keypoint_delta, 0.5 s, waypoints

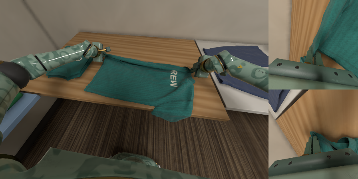R 377 403 444, 9 77 63, -19 64 -75, 3. L -218 396 599, 12 64 76, -8 77 -63, 6. Base. Head 9 54. Camera 446, 0 81 58, 100 0 0

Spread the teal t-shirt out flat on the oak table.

R501508504499502497501496504 L501511503501494505500501499 B500500500
